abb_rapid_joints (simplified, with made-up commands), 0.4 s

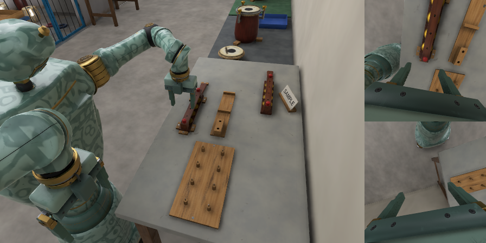R joints 141 45 -99 116 -97 117 -149, 410 -182 273, 0 0 -100, 0 100 0, 110. L joints 116 77 -92 127 139 -119 4, 399 340 143, 0 1 -100, 100 6 0, 70. Torso joints 234. Base. Camera 706 -316 713, -32 66 -68, 92 37 -7
T_ROB_R: MoveAbsJ [141.2,45.0,-99.1,115.7,-96.8,117.1,-149.3], v10, fine, tool0;
T_ROB_R: g_MoveTo 110.0;
T_ROB_L: MoveAbsJ [115.9,77.3,-92.5,126.9,138.8,-119.3,4.0], v10, fine, tool0;
T_ROB_L: g_MoveTo 69.6;
Set_torso [234.5];
Set_base [0.0,0.0,0.0];

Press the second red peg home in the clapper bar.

T_ROB_L: MoveAbsJ [117.2,76.8,-92.1,126.3,141.2,-121.2,5.1], v30, fine, tool0;
Set_base [0.0,0.1,0.0];
